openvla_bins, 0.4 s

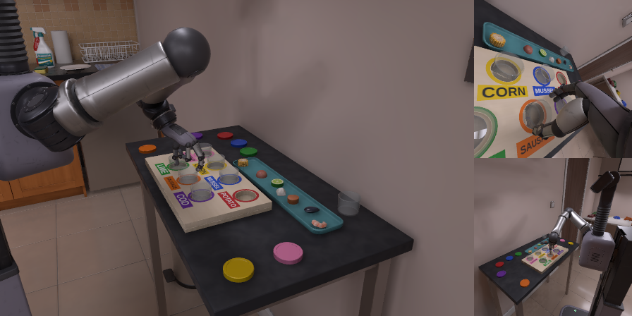R -131 16 988, 2 92 40, 89 17 -42, 58, tips 12 4 105, 20 74 105, 5 75 106, -8 34 55. Base. Camera 1336, -2 -92 -40

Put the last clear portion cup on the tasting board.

185 134 110 128 124 127 179 128 128 128 128 127 128 128 127 128 128 128 128 128 128 128
